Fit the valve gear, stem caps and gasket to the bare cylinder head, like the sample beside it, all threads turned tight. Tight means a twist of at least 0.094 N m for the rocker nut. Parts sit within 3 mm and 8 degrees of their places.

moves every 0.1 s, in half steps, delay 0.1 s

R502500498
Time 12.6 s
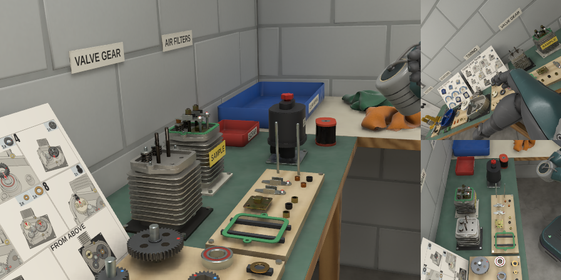C516 R582522412436523426425504566096t515488623i521606624m504606625r487607622l472604602e600546495

E505501
E515502
E521503
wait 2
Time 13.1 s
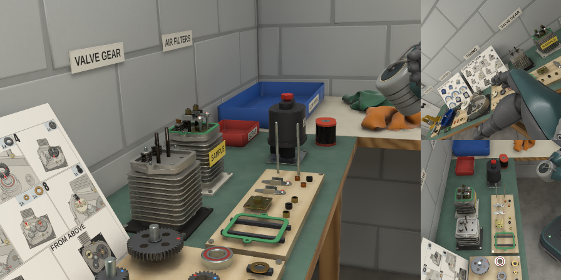C516 R582522412436523426425504566096t515488623i521606624m504606625r487607622l472604602e600546495

hold
hold
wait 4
Ri499500500m500491500r500498500
Ri497500500m500470494r500475500l501490505
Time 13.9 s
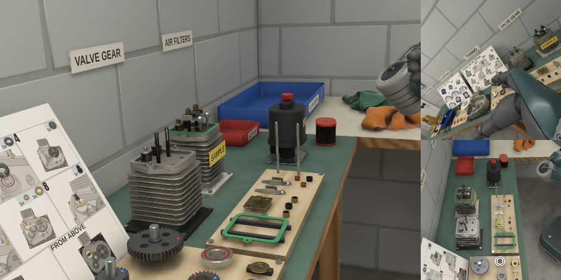C516 R582522412436523426425504566096t515488623i521606624m504606625r487607622l472604602e600546495

Ri495500500m501447474r501445484l504460505
Ri495500500m502449453r502441459l507438483
Rm502470457r503462446l506448457
Rr501487462l503475456
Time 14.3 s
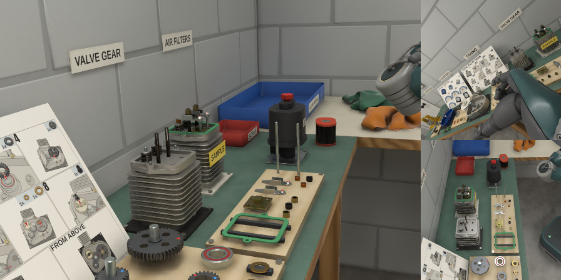C516 R582522412436523426425504566076t515488623i516605624m505553600r488553605l476563607e600546495

Rr501498484l500498475
Rr500500496l500501491
Rm500500499l500501497
hold
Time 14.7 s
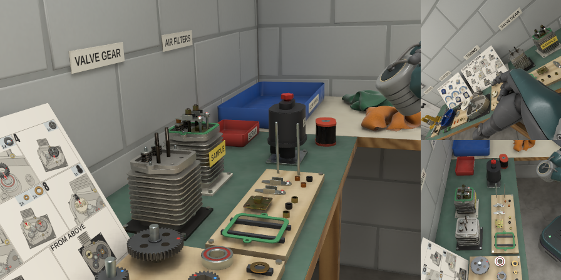C516 R582522412436523426425504566072t515488623i515605624m506544575r490540568l478539563e600546495

Rl501500498
hold
R504506499e500508500
R504522499e500522500
R504536499e500536502
R502540500e500542502
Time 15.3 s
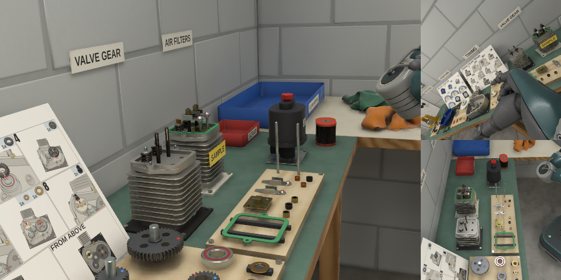C516 R582524411436523426425504566072t515488623i515605624m506544574r490540566l479539560e600548495

R502532498e498534500
Re498518500
hold
hold
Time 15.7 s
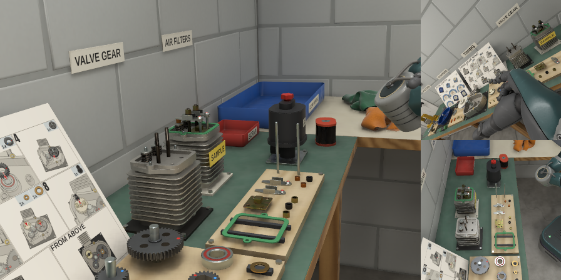C516 R582531411436523426425504566072t515488623i515605624m506544574r490540566l479539560e600555495

hold
hold
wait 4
B503503496
B509508487
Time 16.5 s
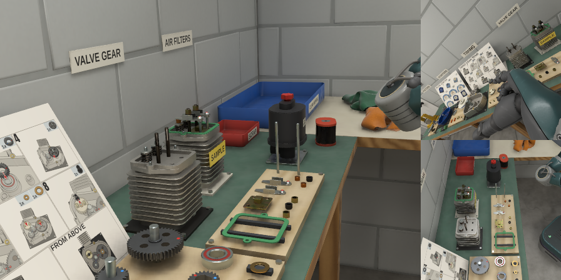C516 R582531412436523426425504566072t515488623i515605624m506544574r490540566l479539560e600555495

B518515476
B526521465
B534527456
R500502498 B540532448
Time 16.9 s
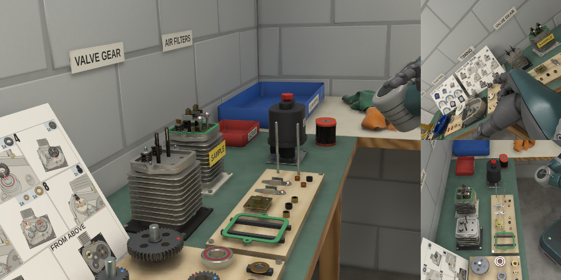C516 R573531411431523431430504572072t515488623i515605624m506544574r490540566l479539560e598555493

B545536441
B549538435
B553541430
B556542427
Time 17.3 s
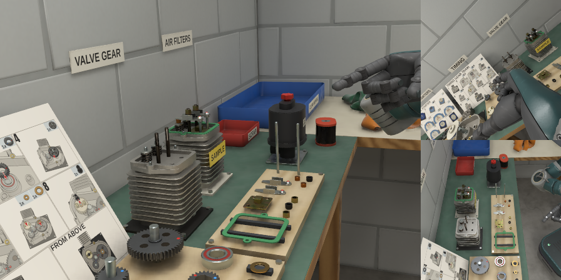C516 R554531412421523443442504581072t515488623i515605624m506544574r490540566l479539560e591555489

B558543425
B558543425
B556543426
B553541430
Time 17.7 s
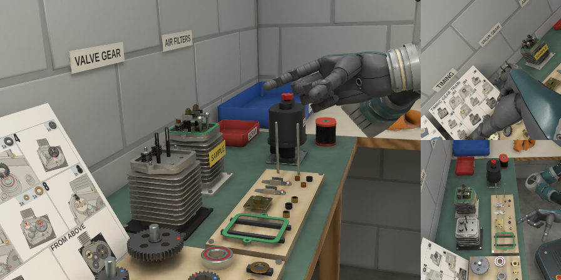C516 R524531419410523463463504593072t515488623i515605624m506544574r490540566l479539560e580555486

B549538434
B545535440
B540531447
B533526456
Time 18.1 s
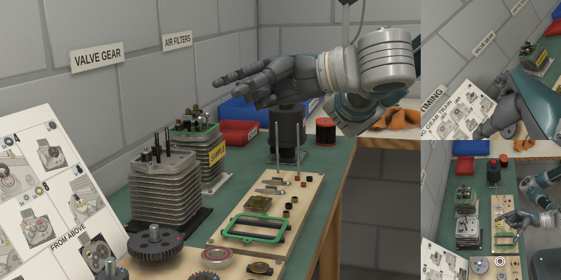C516 R503531429405523481481504598072t515488623i515605624m506544574r490540566l479539560e570555485

B526521466
B518515475
B510509486
hold
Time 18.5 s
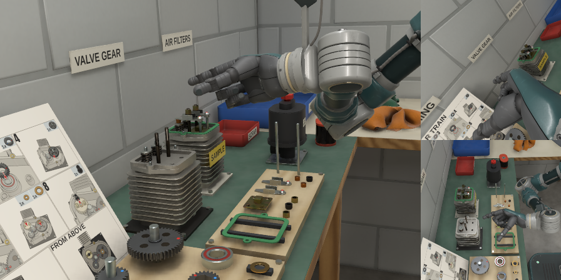C516 R494531436403523490490504599072t515488623i515605624m506544574r490540566l479539560e565555485

hold
hold
hold
hold
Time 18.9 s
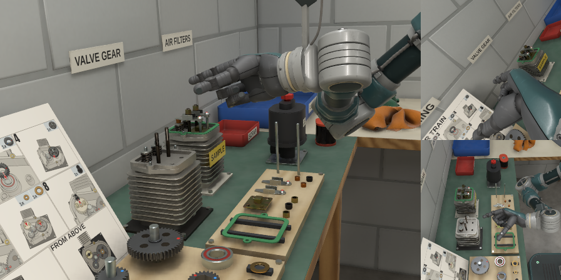C516 R494531436403522490490504599072t515488623i515605624m506544574r490540566l479539560e564555485

hold
hold
hold
hold
hold
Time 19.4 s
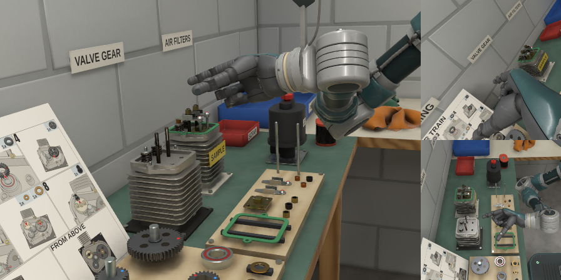C516 R494531437403523490490504599072t515488623i515605624m506544574r490540566l479539560e564555485

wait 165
R500504497507496495500t500505502i500490502e509508499
R501510494514492488500t500510501i500484500e519518496
R501518494522484480500t500511501i500484497e526522499
R501522492529476472500t500511500i500488490e530522501
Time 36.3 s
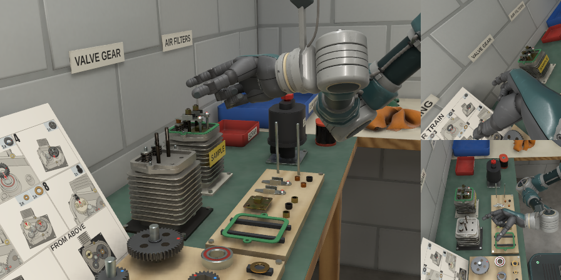C516 R494532436404527488488500599062t515493624i515596625m506544574r490540566l479539560e566557485

R503528493538472466500t500510495i501489483e522512511
R503530493541468461500t500511489i501489487
R501532492543464460500t500512483i501490492
R504530492544462462500t500510486i501490498
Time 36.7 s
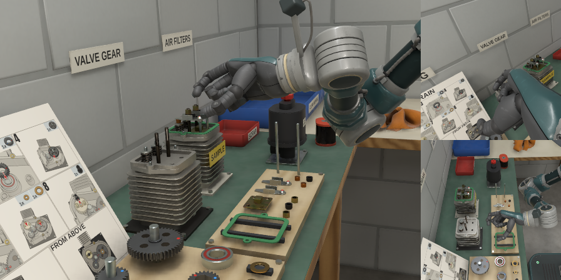C516 R494539435417552481467481593038t516508620i516578609m506544574r490540566l479539560e570559487

R509532491542462463500t501511492i501489500e490460541
R510532493540460463500t501511497i501490500e489456540
R510530493540458463500t502512499i501495500e489456537
R510530493539456465500i500497500e490458534
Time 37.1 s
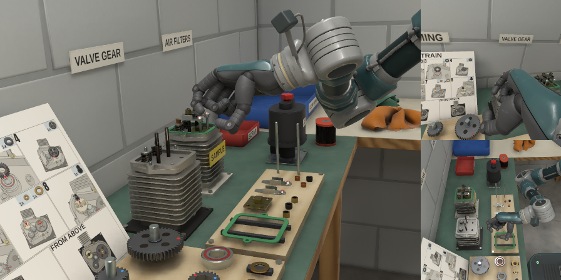C516 R496547434440578481437470572018t516521606i517565608m506544574r490540566l479539560e568551495

R511530495538456466500t501505500i500499500e491458533
R512532496535454466500t499497500i500498499r500500499e492458530
R515530497535452466500t500502498i502492496m500500498r500500498l500500498
R518532497533448467500t500501500i500499500m500500501r500500499l499500500
